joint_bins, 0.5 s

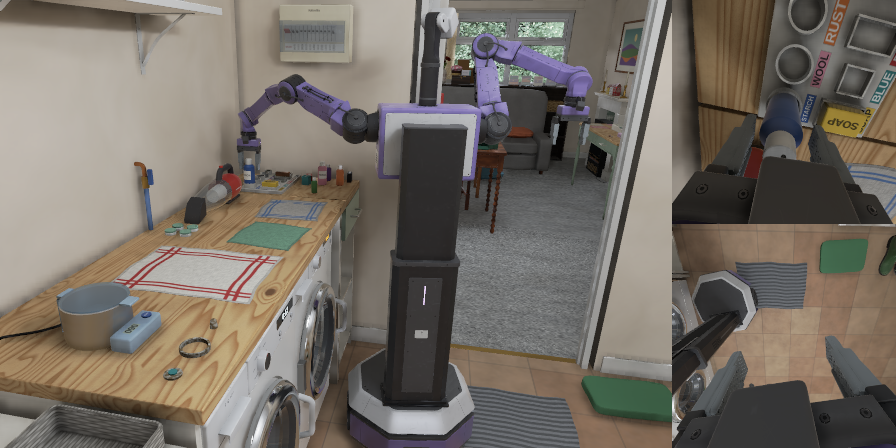R joints 154 -12 -103 131 47 -81 -90, 76 -515 1210, 0 0 -100, 0 -100 0, 94. L joints 140 51 -22 61 -2 -71 -32, 425 695 1018, 1 2 -100, -16 -99 -2, 64. Torso joints 836. Base. Camera -1710 302 1509, 94 0 -33, 1 -100 1

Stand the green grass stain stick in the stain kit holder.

128 128 128 128 128 128 128 255 178 98 101 173 129 123 144 173 128 128 128 128
